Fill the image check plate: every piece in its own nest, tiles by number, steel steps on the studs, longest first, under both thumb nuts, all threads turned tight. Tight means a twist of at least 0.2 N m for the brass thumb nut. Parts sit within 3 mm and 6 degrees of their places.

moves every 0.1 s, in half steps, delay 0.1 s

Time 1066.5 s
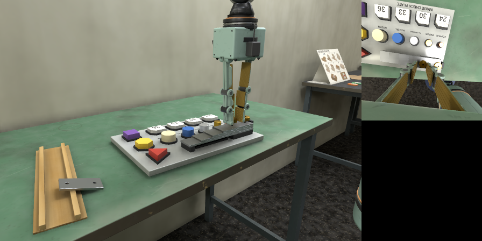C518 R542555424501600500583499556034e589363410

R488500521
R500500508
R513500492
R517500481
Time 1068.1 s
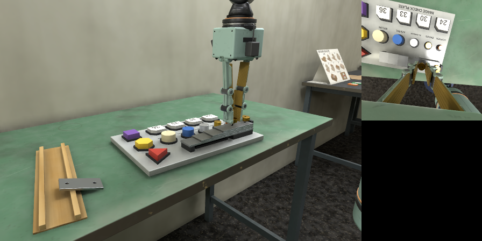C518 R542555425500600500579500561026e589363411

R500500500500432500500
R500498500500422500500
R500498500500422500500
R500498500500422500500
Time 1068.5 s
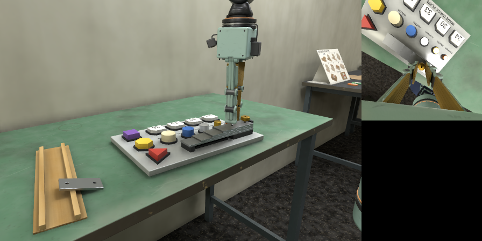C518 R542555425500600500539500592026e589363411

R500498500500422500500
R500498500500422500500
R500498500500422500500
R500498500500422500500
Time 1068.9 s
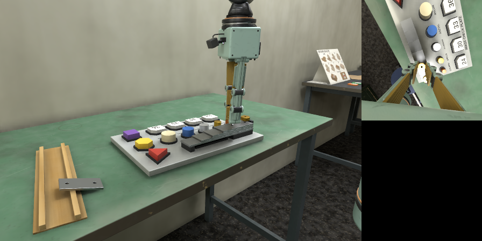C518 R542555425500600500481500598026e589363411

R500500500500422500500
R500500500500422500500
R500500500500422500500
R500500500500422500500
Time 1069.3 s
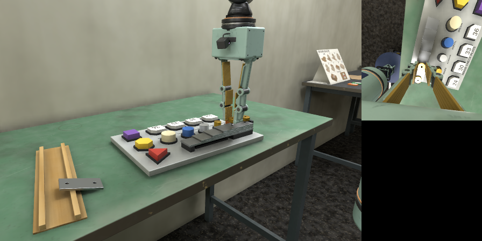C518 R542555425500600499430501571026e589363411

R500500500500422500500
R500500500500422502500
R500498500500422502500
R500498500500422500500
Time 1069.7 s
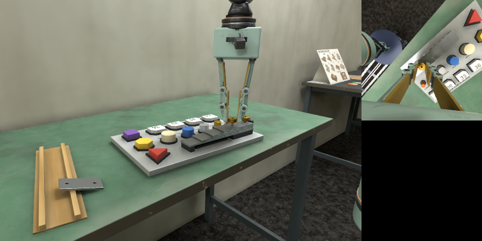C518 R542555425500600500402500520026e589363411

R500500500500422500500
R500500500500424500500
R500500500500426500500
R500500500500442500500
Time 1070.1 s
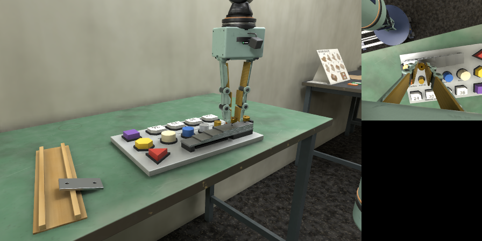C518 R542554425500600500407500463026e590363411

R500500500500464500500
R500498500500482500500
R500496500
R500496500
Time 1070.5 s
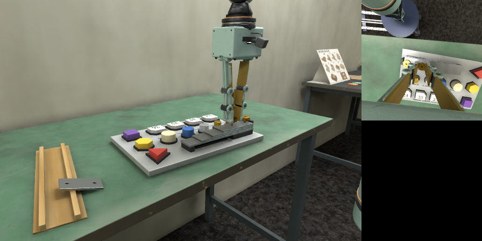C518 R542554425500600500419500441026e590363411

R500496500
hold
hold
R500490502
R500480502500504500500
